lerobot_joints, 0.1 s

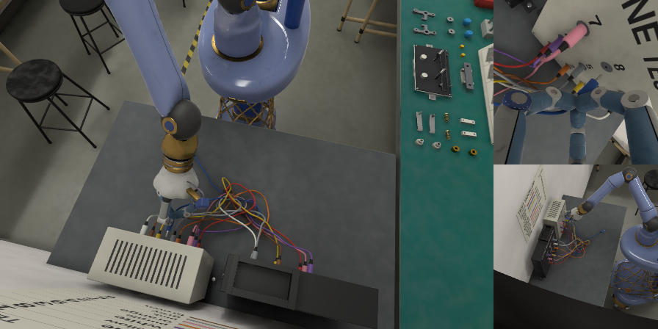R joints 43 44 55 113 86 -33 -39, 622 -17 166, 55 -6 -83, 31 -91 28, 0, tips 0 -7 133, 6 4 130, -6 7 133. Torso joints 576. Base. Camera 727 165 809, -39 -7 -92, -22 98 2
{"j1.pos": 42.7, "j2.pos": 43.7, "j3.pos": 55.2, "j4.pos": 113.1, "j5.pos": 85.8, "j6.pos": -33.4, "j7.pos": -38.6, "grip.pos": 0, "thumb_x.pos": 0.0, "thumb_y.pos": -7.1, "thumb_z.pos": 132.9, "index_x.pos": 6.4, "index_y.pos": 4.0, "index_z.pos": 130.4, "middle_x.pos": -6.5, "middle_y.pos": 6.7, "middle_z.pos": 133.5, "t1.pos": 576.1, "forward.pos": 0.0, "left.pos": 0.0, "turn_left.pos": 0.0}

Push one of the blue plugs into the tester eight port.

{"j1.pos": 41.9, "j2.pos": 44.4, "j3.pos": 55.0, "j4.pos": 111.2, "j5.pos": 88.2, "j6.pos": -34.4, "j7.pos": -41.0, "grip.pos": 0, "thumb_x.pos": 0.0, "thumb_y.pos": 3.1, "thumb_z.pos": 125.6, "index_x.pos": -2.7, "index_y.pos": -1.8, "index_z.pos": 123.1, "middle_x.pos": 6.5, "middle_y.pos": -3.9, "middle_z.pos": 121.3, "t1.pos": 576.1, "forward.pos": 0.1, "left.pos": 0.0, "turn_left.pos": 0.0}
